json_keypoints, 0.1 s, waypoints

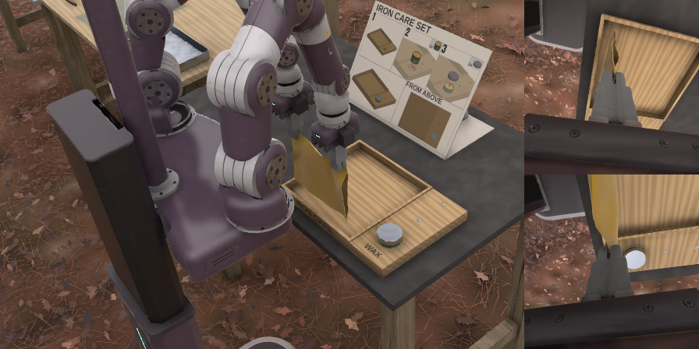R 323 -83 1037, 1 0 -100, 100 6 1, 2. L 321 77 1038, 1 -1 -100, 100 6 1, 2. Base. Camera -337 -1007 1993, 35 68 -64, 83 -55 -14
{"right": {"points": [321.9, -83.0, 1157.0, 311.6, -84.0, 1036.9, 334.0, -82.6, 1037.1]}, "left": {"points": [319.9, 78.1, 1157.9, 332.4, 78.1, 1038.0, 310.0, 76.8, 1037.8]}, "base": [0.0, 0.0, 0.000]}

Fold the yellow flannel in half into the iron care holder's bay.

{"right": {"points": [320.9, -84.1, 1157.2, 312.4, -84.2, 1037.1, 332.3, -82.8, 1037.3]}, "left": {"points": [319.5, 77.7, 1158.1, 330.6, 77.9, 1038.2, 310.7, 76.6, 1038.0]}, "base": [-0.3, -0.7, -0.001]}
